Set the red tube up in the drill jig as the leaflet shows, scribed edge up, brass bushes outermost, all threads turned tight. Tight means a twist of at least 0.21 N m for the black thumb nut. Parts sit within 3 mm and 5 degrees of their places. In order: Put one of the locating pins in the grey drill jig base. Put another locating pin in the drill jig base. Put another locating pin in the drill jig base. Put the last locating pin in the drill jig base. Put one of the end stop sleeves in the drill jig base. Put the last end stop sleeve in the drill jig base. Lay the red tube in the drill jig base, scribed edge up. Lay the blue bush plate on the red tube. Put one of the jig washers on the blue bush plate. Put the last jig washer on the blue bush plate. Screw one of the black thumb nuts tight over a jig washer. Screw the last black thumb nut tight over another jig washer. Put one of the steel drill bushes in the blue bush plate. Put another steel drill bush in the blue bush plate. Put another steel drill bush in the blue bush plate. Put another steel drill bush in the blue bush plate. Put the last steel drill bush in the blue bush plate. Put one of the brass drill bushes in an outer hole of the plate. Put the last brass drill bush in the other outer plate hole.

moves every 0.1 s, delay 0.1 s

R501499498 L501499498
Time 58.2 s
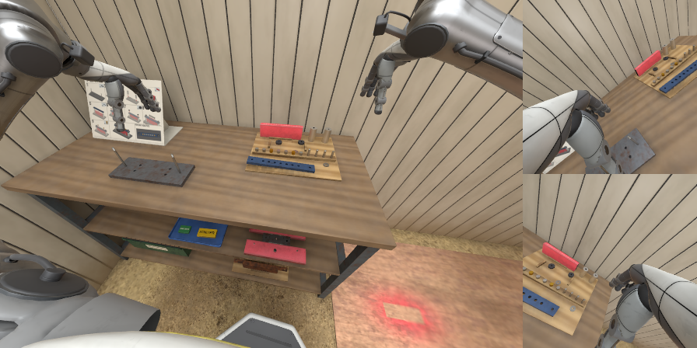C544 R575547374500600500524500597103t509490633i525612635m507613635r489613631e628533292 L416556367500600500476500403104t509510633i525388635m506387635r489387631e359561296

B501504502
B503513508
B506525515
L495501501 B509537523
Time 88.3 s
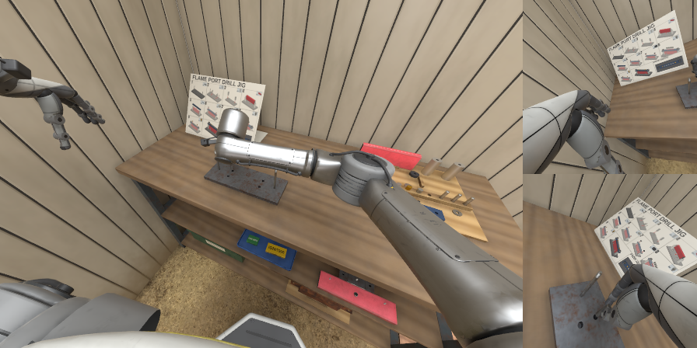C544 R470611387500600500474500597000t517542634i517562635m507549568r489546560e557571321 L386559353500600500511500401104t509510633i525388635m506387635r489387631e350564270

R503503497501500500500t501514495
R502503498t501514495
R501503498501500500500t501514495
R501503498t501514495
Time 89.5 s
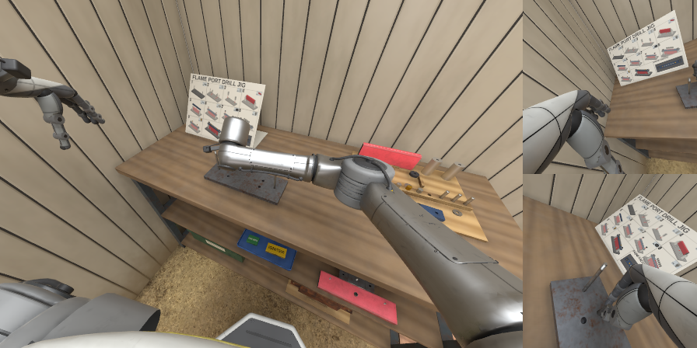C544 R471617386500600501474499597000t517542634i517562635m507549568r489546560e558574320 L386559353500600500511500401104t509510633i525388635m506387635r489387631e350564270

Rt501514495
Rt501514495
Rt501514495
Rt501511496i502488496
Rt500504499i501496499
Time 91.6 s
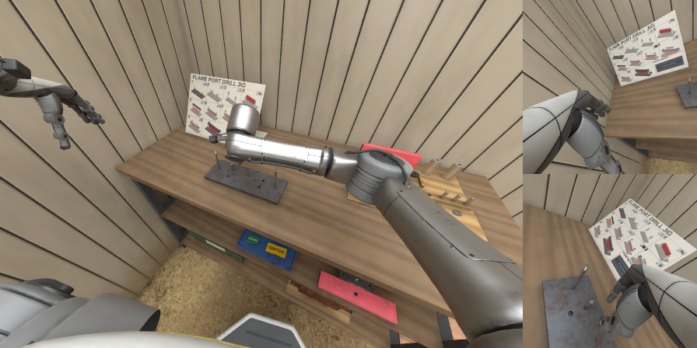C544 R483606384500600502477498597015t515529634i516573635m506547580r489543571e571570320 L386559353500600500511500401104t509510633i525388635m506387635r489387631e351564270

R555498489499503500500e548502491
R555499489499503500500
R556499489499503500500
R556499488499503500500
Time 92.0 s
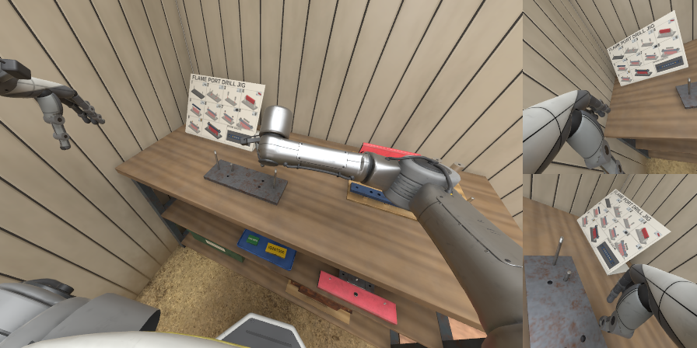C544 R506606380499600502481498598015t515529634i516573635m506547580r489543571e592572315 L386559353500600500511500401104t509510633i525388635m506387635r489387631e350564270

R556499488499504499500
R555499489499504499500e541499480
R555499489499504500500e540497478
R556499489499504500500e540497475
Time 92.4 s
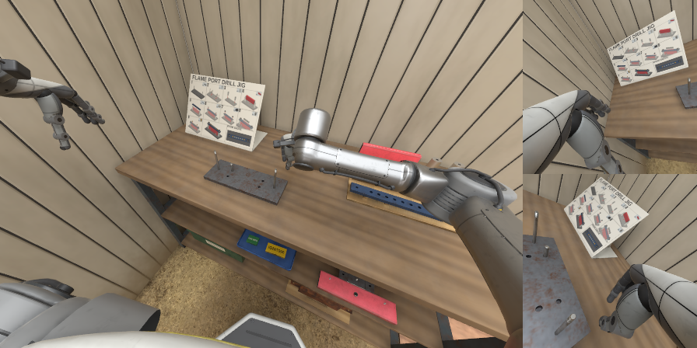C544 R529605375499600502486498599015t515529634i516573635m506547580r489543571e610573306 L386559353500600500511500401104t509510633i525388635m506387635r489387631e350564270

R556499488499504500500
R556499488499504499500
R555499489499505499500
R555499489499505500500
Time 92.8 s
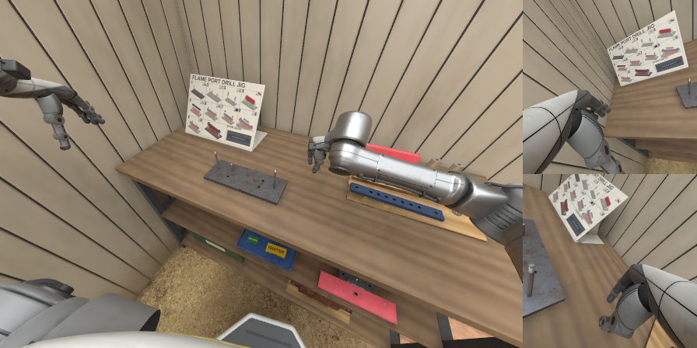C544 R552605371500600502493498600015t515529634i516573635m506547580r489543571e626572293 L386559353500600500511500401104t509510633i525388635m506387635r489387631e350565270

R555499489499504500500
R555498489499504500500e530489466
R554498488500504500500e527488466
R555499488500505500500e525490464
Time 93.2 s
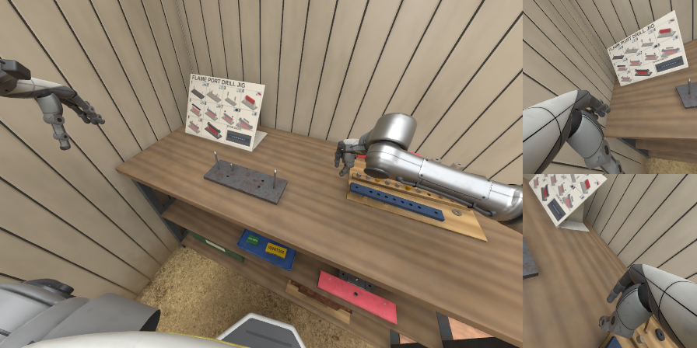C544 R575605366500600501499499600015t515529634i516573635m506547580r489543571e639568278 L386559353500600500511500401104t509510633i525388635m506387635r489387631e350565270

R555499489500505500500e521490466
R555498489499504500500
R555499489499504499500
R555498488500504499500
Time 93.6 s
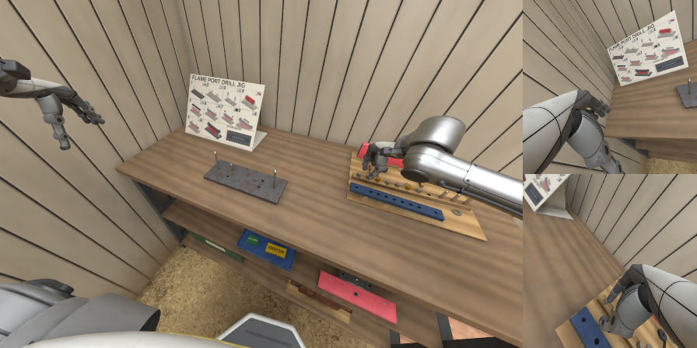C544 R599604362500600500505500600015t515529634i516573635m506547580r489543571e648564262 L386559353500600500511500401104t509510633i525388635m506387635r489387631e350565271

R554499488500504500500
R555499488500504500500
R555498489500504500500
R555498489500503500500e507484475
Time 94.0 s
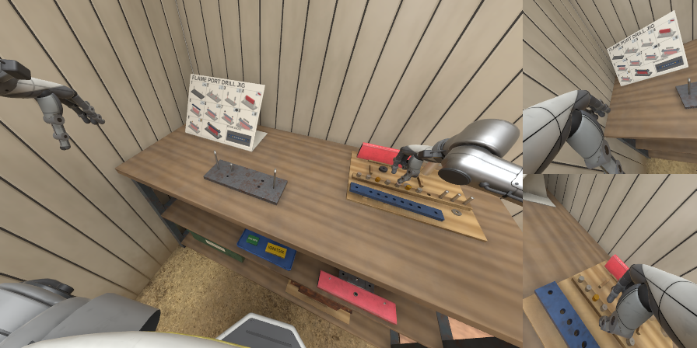C544 R622604357500600500511500599015t515529634i516573635m506547580r489543571e653558249 L386559353500600500511500401104t509510633i525388635m506387635r489387631e350565271

R554499489500503500500
R554499488500503499500
R554499488500503499500
R551501489
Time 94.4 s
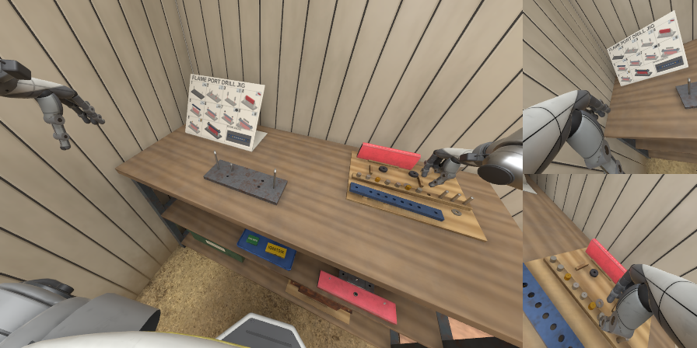C544 R645604353500600500515500599015t515529634i516573635m506547580r489543571e655553239 L386559353500600500511500401104t509510633i525388635m506387635r489387631e350565271

R545505490500501500500
R532511493
R519513496
R508510497
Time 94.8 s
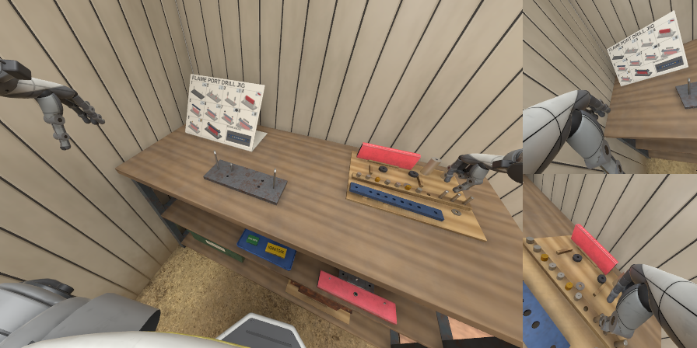C544 R659608350500600500515500599015t515529634i516573635m506547580r489543571e655552237 L386559353500600500511500401104t509510633i525388635m506387635r489387631e349565271

hold
R500499499
hold
hold
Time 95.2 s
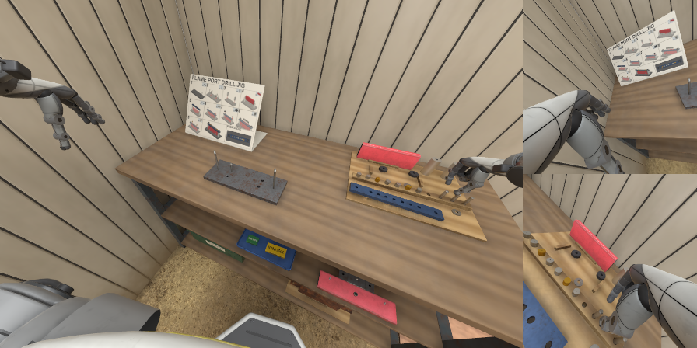C544 R660609350500600500515500599015t515529634i516573635m506547580r489543571e655553236 L386559353500600500511500401104t509510633i525388635m506387635r489387631e350565271

hold
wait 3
R499506499t500501500
R498513499t501504500i500496500
R498514499t501505500i500495500
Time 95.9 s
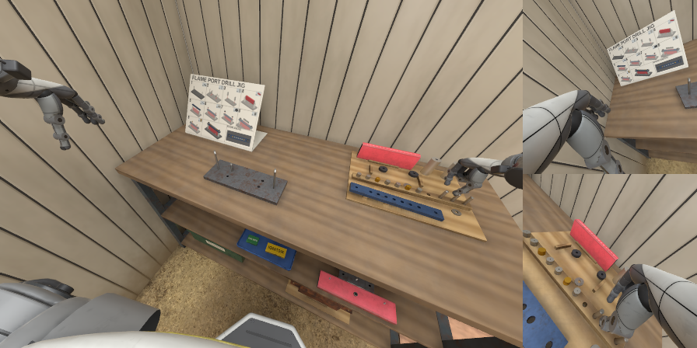C544 R660612350500600500516500599013t515530634i516572635m506547580r489543571e655554236 L386559353500600500511500401104t509510633i525388635m506387635r489387631e350565271

R499512499i500495500
R500508499t500504500i500495500
R500505499t500504500i500495500
Rt501504500i501495500
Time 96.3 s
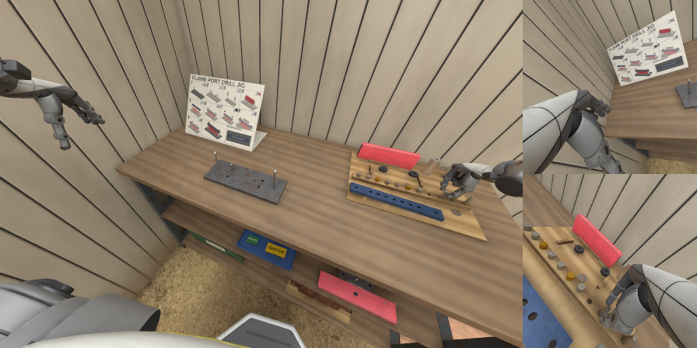C544 R660616350500600500515500599004t516536634i517566636m506547580r489543571e655556237 L386559353500600500511500401104t509510633i525388635m506387635r489387631e350565271

R500500499t501504500i501495500
Rt501504500i501495500
Ri500495500
Rt500504499i500495498
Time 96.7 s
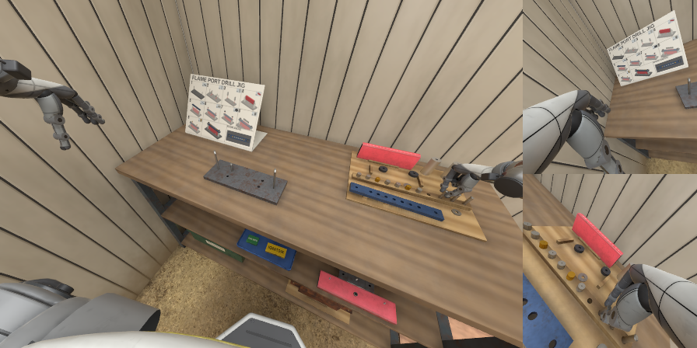C544 R660616350500600500515500599000t517538635i517562636m506547580r489543571e655556237 L386559353500600500511500401104t509510633i525388635m506387635r489387631e350565271

Rt501509497i502490496m501500497r500501497
Rt501514495i502486494r500500497
Rt501514495i502487495m500500497r500500497
R500495499t501515495i502486495m500500497r500500497
